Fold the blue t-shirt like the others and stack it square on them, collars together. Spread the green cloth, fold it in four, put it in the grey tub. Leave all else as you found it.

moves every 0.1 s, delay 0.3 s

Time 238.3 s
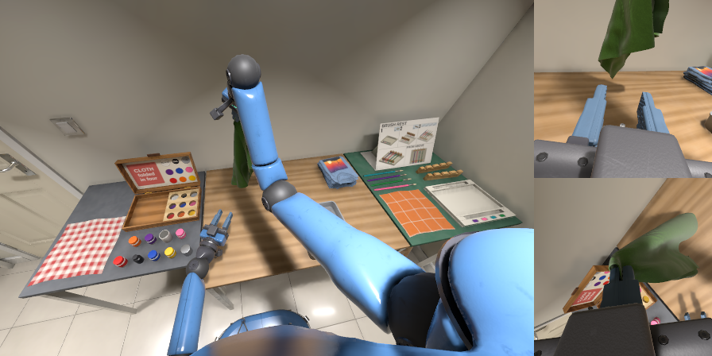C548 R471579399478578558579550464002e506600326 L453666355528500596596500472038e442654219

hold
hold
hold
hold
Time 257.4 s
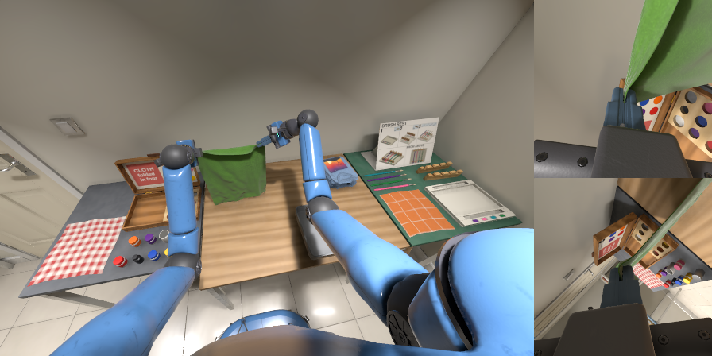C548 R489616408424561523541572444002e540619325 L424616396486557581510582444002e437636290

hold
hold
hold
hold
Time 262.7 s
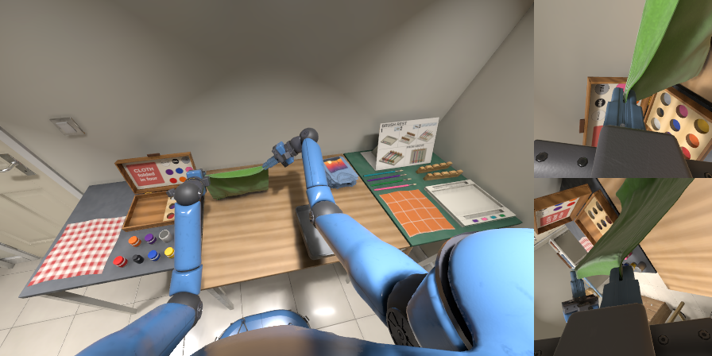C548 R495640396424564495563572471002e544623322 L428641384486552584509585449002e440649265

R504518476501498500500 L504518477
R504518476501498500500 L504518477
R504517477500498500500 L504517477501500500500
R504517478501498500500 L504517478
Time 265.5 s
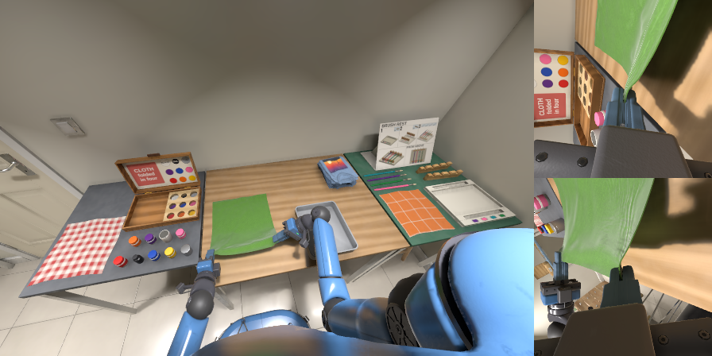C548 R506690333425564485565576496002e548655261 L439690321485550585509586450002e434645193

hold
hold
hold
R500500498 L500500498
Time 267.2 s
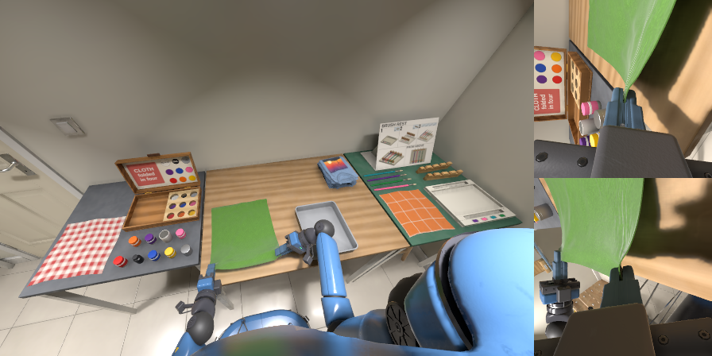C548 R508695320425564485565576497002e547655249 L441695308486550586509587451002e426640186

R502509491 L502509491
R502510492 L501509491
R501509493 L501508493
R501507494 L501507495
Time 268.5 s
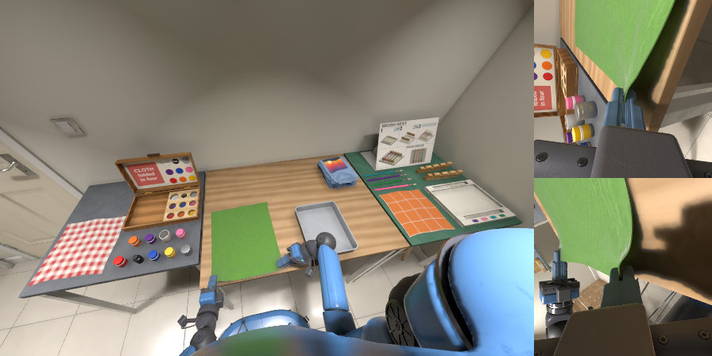C548 R509703312425564485565576497002e547654242 L442703300486550586509587451002e414638189

R497481516498504499500 L497480516
R496475521498505499500 L496475520500499501500
R496472523497505500500 L496472523
R496471525497506500500 L496471525
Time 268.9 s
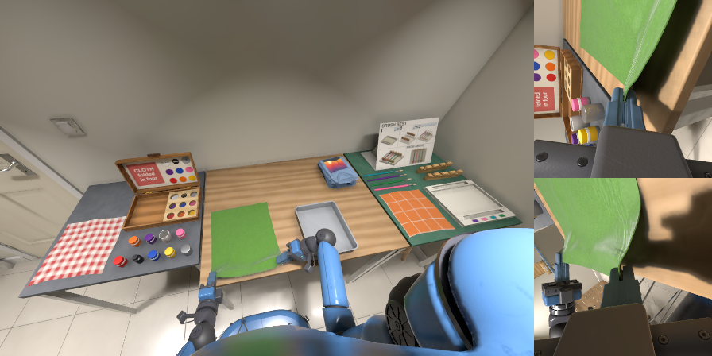C548 R509699316425564486565575493002e547654244 L442699304486550585509587451002e418638187

R495470525497506500500 L495470526
R495470525497506500500 L495469526
R495470526497506500500 L495470526
R495469527497506500500 L495469526
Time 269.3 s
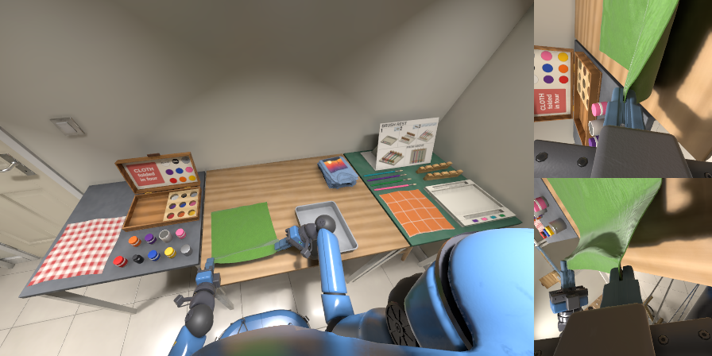C548 R507686326424564490565574484002e547655251 L440687314485550585509587451002e428641187

R495469527496506500500 L495469527
R495469527496506500500 L495469528
R495469527497506500500 L495469528
R495468528498506500500 L495468528
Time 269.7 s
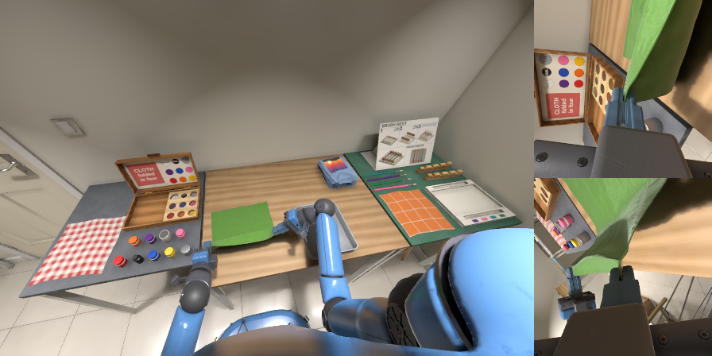C548 R505673338424564494563573475002e548654262 L438673326485550585509587451002e436646195

R495467529498506500500 L495466528499500500500
R494465530499506501500 L495464529498500500500
R494463531500506501500 L494463531
R494462532500506501500 L494462533498500500500
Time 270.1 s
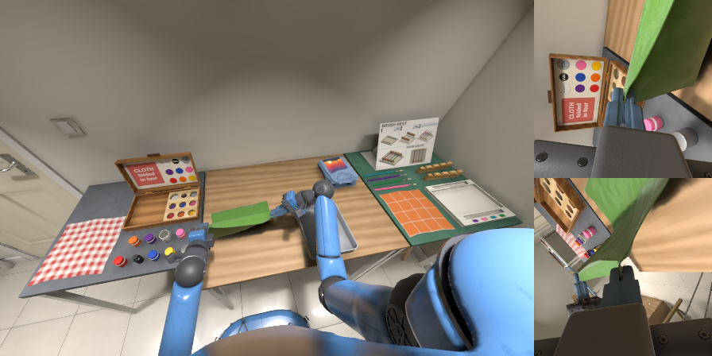C548 R502659350423564498561572466002e548652276 L436659338485550585508587451002e440651209

R494461533499506501500 L494461533
R494460533499506501500 L494460533498500500500
R494461533500506501500 L494461533
R494463532500506501500 L494462533499500499500
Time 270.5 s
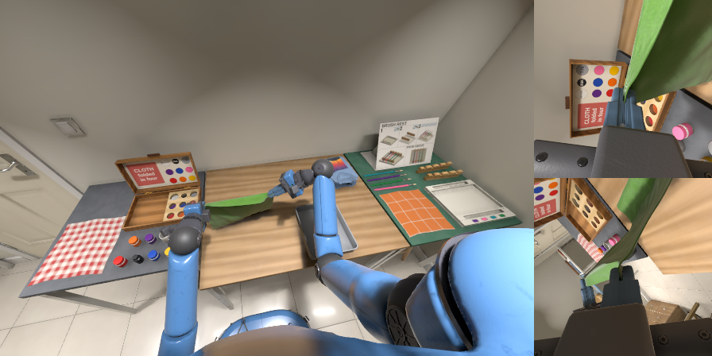C548 R500642364423563504557572460002e547647291 L433642353485553584508585448002e441655233

R494465532499507501500 L493465532498500499500
R495468531499507501500 L494468530
R495472530500506501500 L495471529499500500500
R495476528500505501500 L495476528498500500500
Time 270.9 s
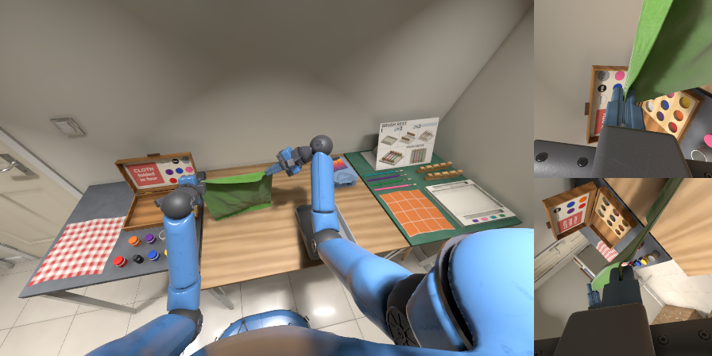C548 R497625379423562510552572454002e545637307 L431625367485555582509584446002e441651260

R495480526500505500500 L495480527
R496483525500504500500 L495483525499500500500
R496485524 L495485524
R496486524500502500500 L496486523499500500500
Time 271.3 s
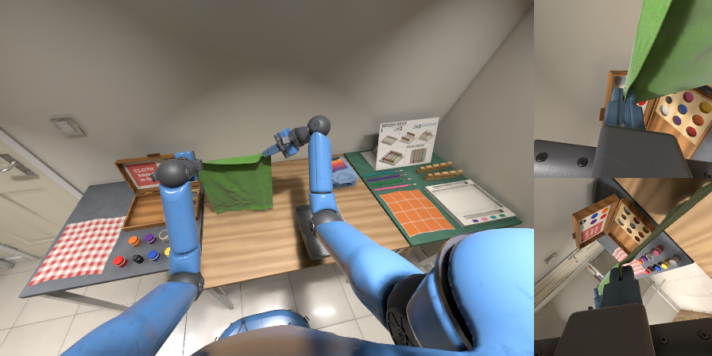C548 R495614392423562516547572449002e544627318 L428614380486557581510582443002e439642280

R496486524 L496486523
R496487522500502501500 L496486522499500500500
R496488521500502501500 L496487522
R496489521501502500500 L496489521
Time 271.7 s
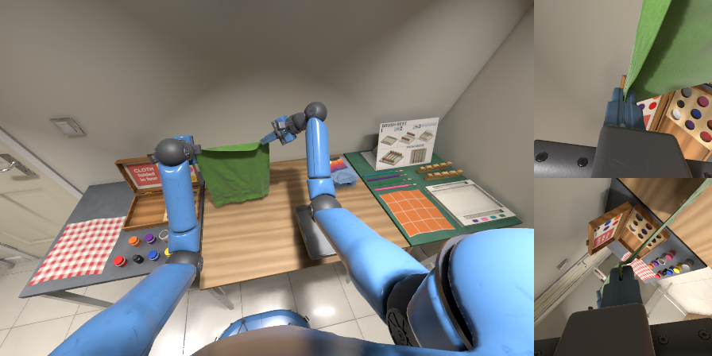C548 R493607403424562518545572447002e543618326 L426607391486559580510581442002e438634292

R496490521501502500500 L496490520499500500500
R496492520500502500500 L496492519
R497493519500502500500 L497493519499500500500
R498495516500502500500 L497495516
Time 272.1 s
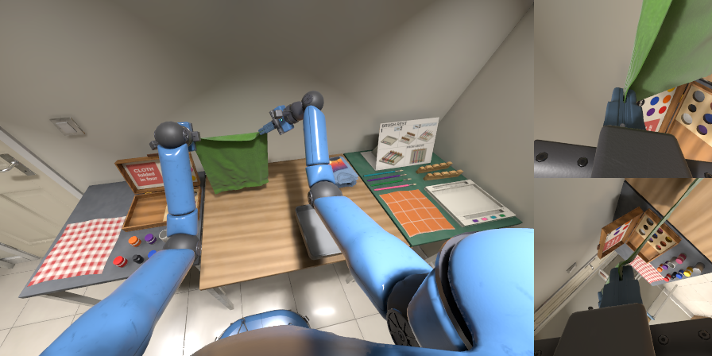C548 R491602413424561520544572447002e541609332 L425602401486560579510580441002e437627300

R498497513 L497497513
R498498509 L498498509500500500500
R499498506500501500500 L499499504
L500499501
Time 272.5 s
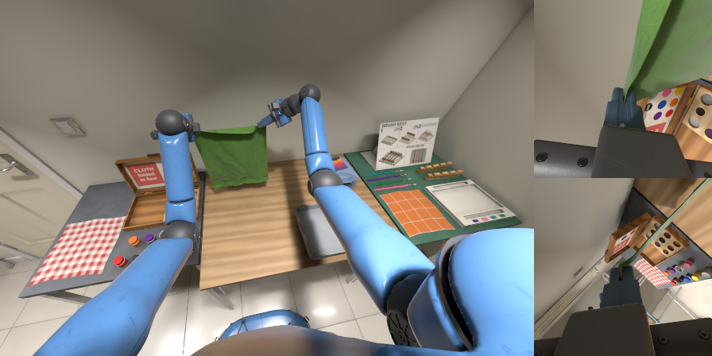C548 R490600421424561522543572445002e541600336 L423600409486561578510579440002e436620306

L500499500
hold
hold
L500500499499500500500
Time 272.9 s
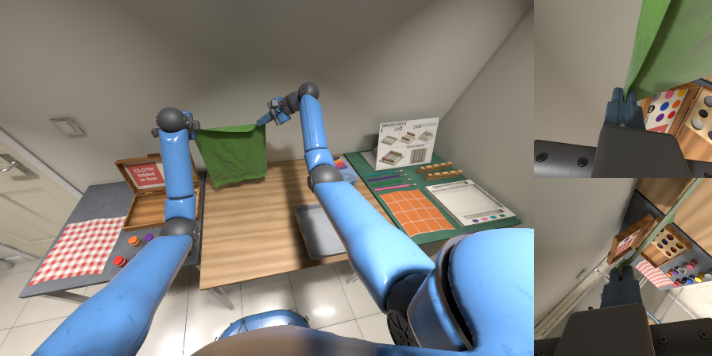C548 R490600423424561522542572445002e540597338 L423600412486561578510579440002e436618307

hold
hold
hold
hold
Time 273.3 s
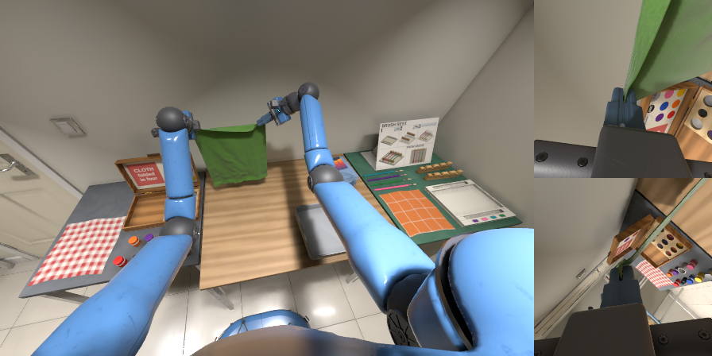C548 R490600423424561523542572445002e540597338 L423600412486562578510579439002e436618307

hold
hold
hold
hold
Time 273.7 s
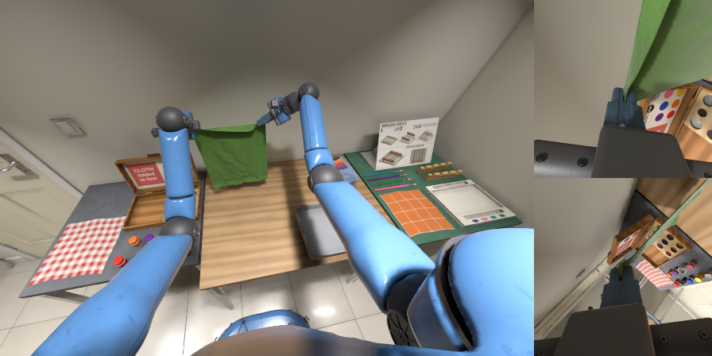C548 R490600423424561522542572445002e540597338 L423600412486562577510579439002e436618307

hold
hold
hold
hold
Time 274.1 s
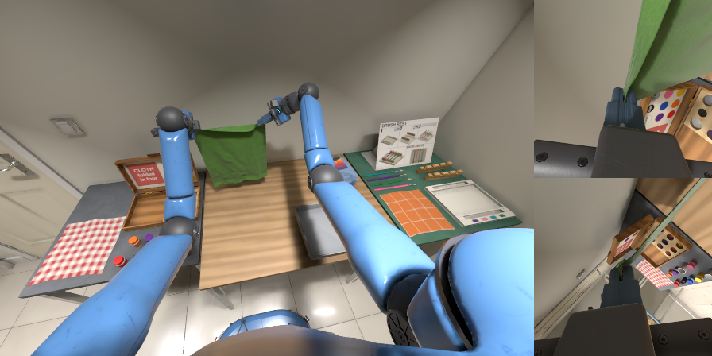C548 R490600423424561522542572445002e540597338 L423600412486562577510579439002e436618307

hold
hold
hold
hold
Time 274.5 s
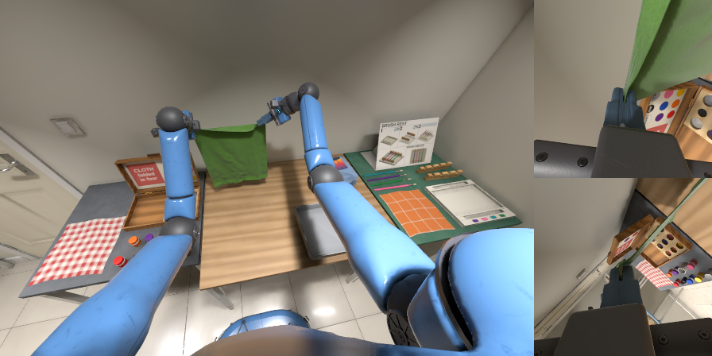C548 R490600423424561522542572445002e540597338 L423600412486562577510579439002e436618307

hold
hold
R500502500 L500501500
R500506500 L500504500
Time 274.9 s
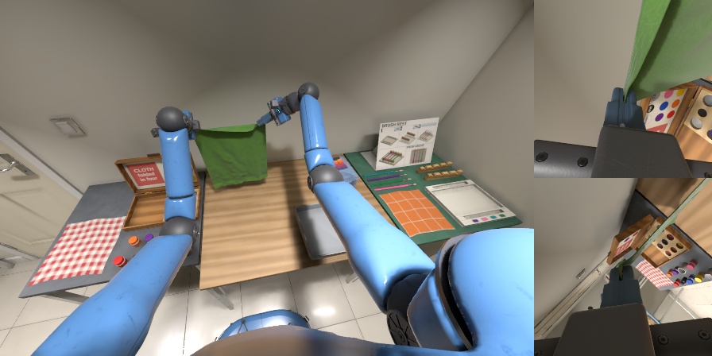C548 R490600423424561522542572445002e540597338 L423600412486562577510579439002e436618307

R500511499 L500508499
R501514499 L500511499
R501517499500501501500 L500513499
R501519499 L500515499
R501519499 L500515498
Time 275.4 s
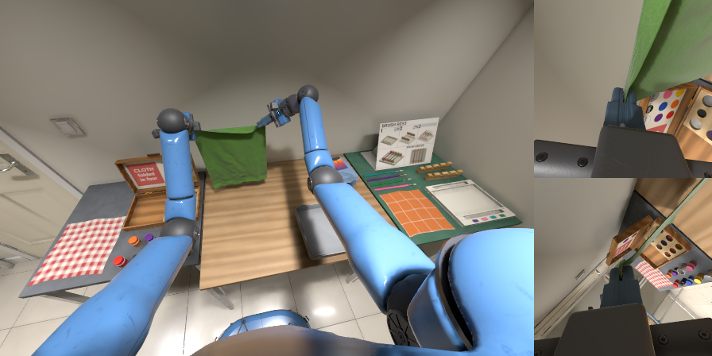C548 R489602423424561522542572445002e540598337 L423602412486562577510579439002e436619307

R501517498 L500514497
R501516496 L501513496
R501514493 L501513493
R503514486 L502512486
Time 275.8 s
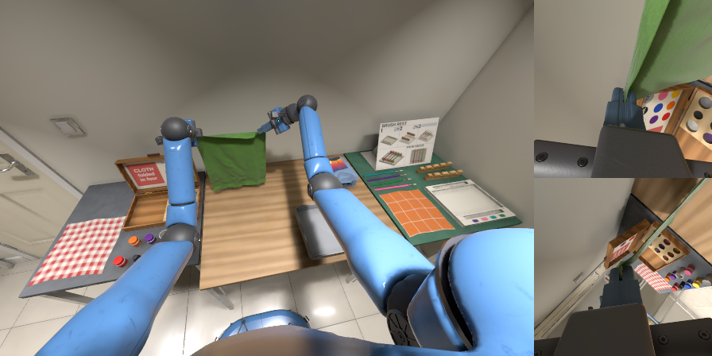C548 R490611423424561523541573445002e541603335 L423608411486562577510579439002e436622304

R504512479 L504511480
R505510475 L505510475
R505509472499499500500 L505509471
R506509466499498500500 L506508467500500500500
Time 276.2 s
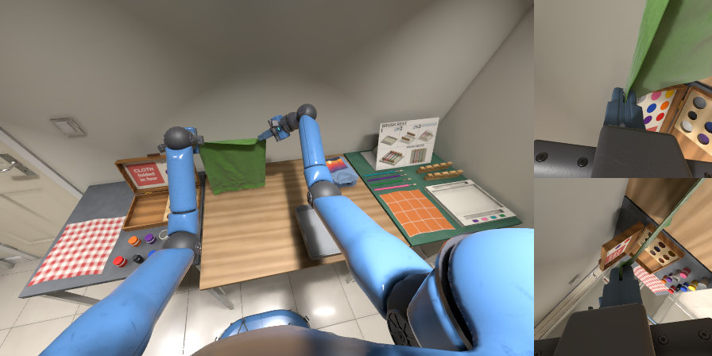C548 R490618419424561523541572445002e541610331 L423614408486562577510579439002e436627299

R507508462500498500500 L507508464501500500500
R507507460500498500500 L507508460
R507506459500498500500 L507507458501500500500
R507507459500498500500 L507507460
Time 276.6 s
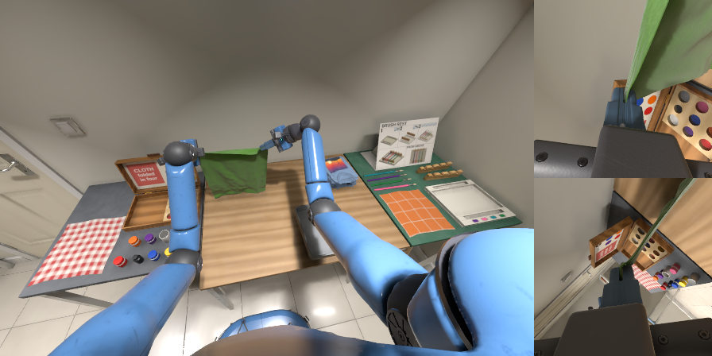C548 R493622407424561522542572445002e542622323 L426619395486561578510579440002e438636290

R507508461500498500500 L507509462
R507510466499497500500 L507510466501500500500
R506512470500496500500 L506512470
R505514473500496499500 L505515473501500501500
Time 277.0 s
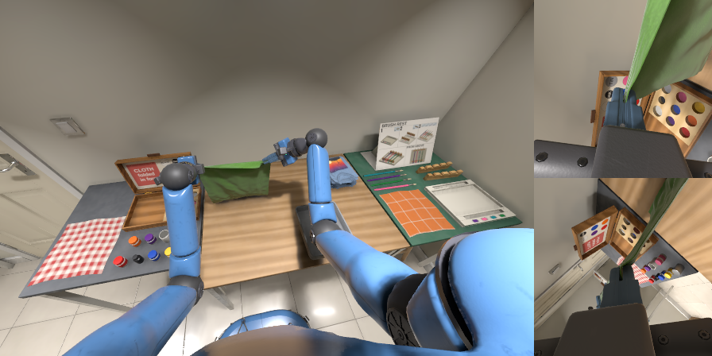C548 R496625389424561521543573447002e544634311 L429622378486560579511580441002e439645276

R504516475500495499500 L504518475
R504518476500495500500 L504520477501500500500
R504520478500495500500 L504521478
R504519482500496499500 L503521481501500500500
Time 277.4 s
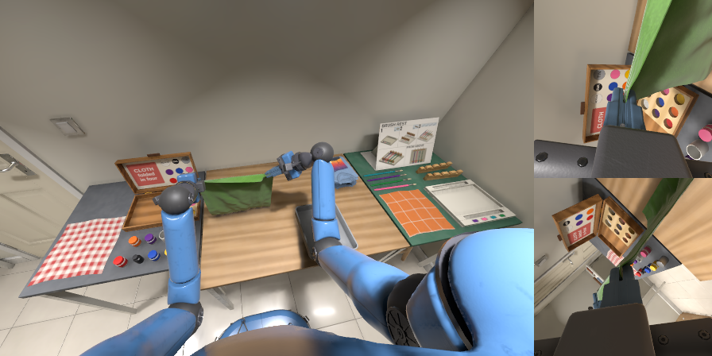C548 R498631375423561517546572449002e546642300 L431627364486558580510581442002e441651261

R503517486500497499500 L503519486501500501500
R502512490500497499500 L502514491
R501507495 L501508495501500500500
R500504498500499500500 L500504498
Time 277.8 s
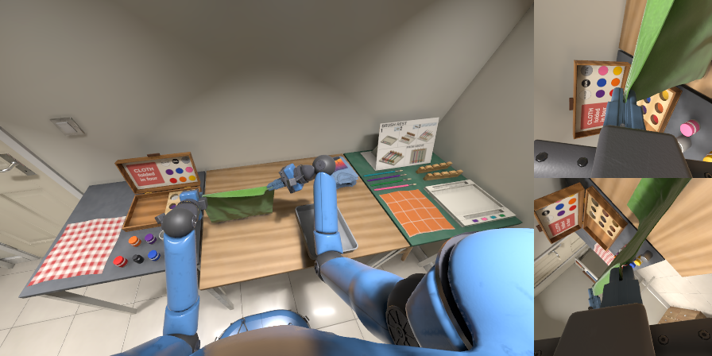C548 R500639366422562512550572452002e547646292 L433637354486557581510582444002e441654246

L500501499
hold
hold
hold
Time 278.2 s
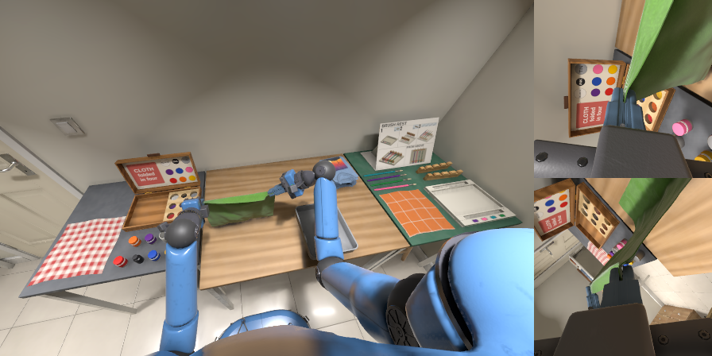C548 R500643363422562510552572454002e547648289 L433641351485556581510583445002e441655239

hold
hold
hold
hold
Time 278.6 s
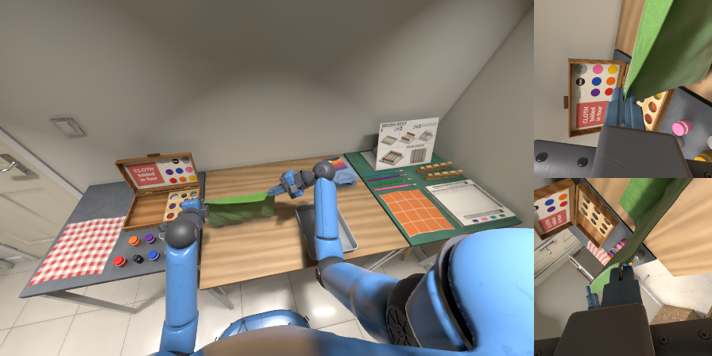C548 R500643363422562510552572454002e547648289 L433641351485556581510583445002e441655239

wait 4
R501502497 L501502498
R501505494500499500500 L501506494
R502511490501498500500 L502511489
R503516485501497499500 L503516484
R504519481500497499500 L503520481501501500500
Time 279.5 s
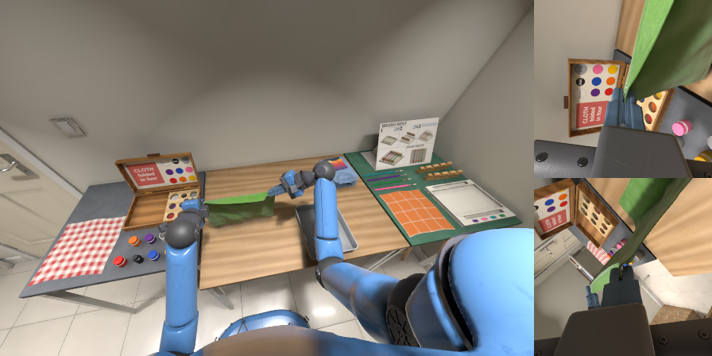C548 R500643362422562510552572454002e547648288 L433641351485556581510583445002e441655238

R504521478500497499500 L504522479
R504522478500496500500 L504523478501500501500
R504522479500496500500 L504523479
R504522479501496499500 L504523479501500500500
